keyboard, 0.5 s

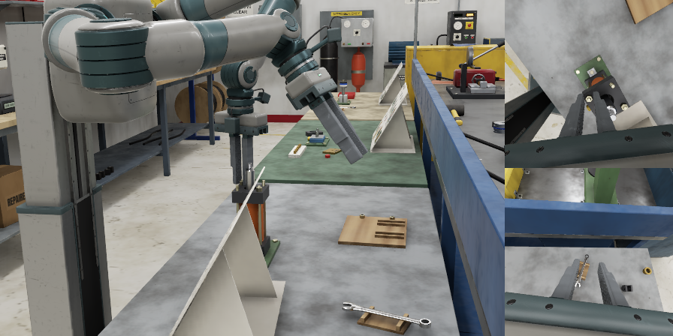R 180 229 1063, 54 82 -21, -36 0 -93, 38. L -34 373 1451, 0 100 0, 81 0 -58, 19. Base. Camera 561, -1 23 97, 100 3 0

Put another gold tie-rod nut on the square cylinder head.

L> d4 r70 w2 q15
